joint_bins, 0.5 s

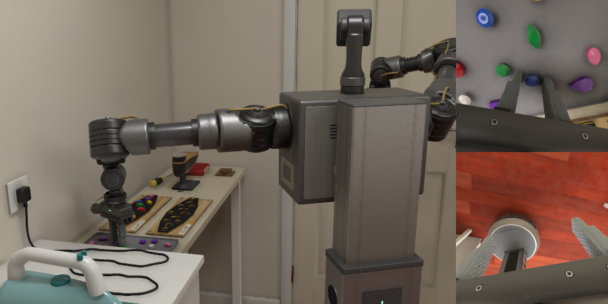R joints 122 39 -123 106 -73 21 153, 513 -319 223, 0 0 -100, 0 -100 0, 110. L joints 113 91 -135 96 -69 -3 42, 311 643 22, -1 0 -100, 80 59 0, 31. Torso joints 721. Base. Camera -1220 582 679, 95 -18 -24, -19 -98 -2

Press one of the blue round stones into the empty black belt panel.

128 128 128 128 128 128 128 255 127 127 128 128 129 128 129 6 128 128 128 128
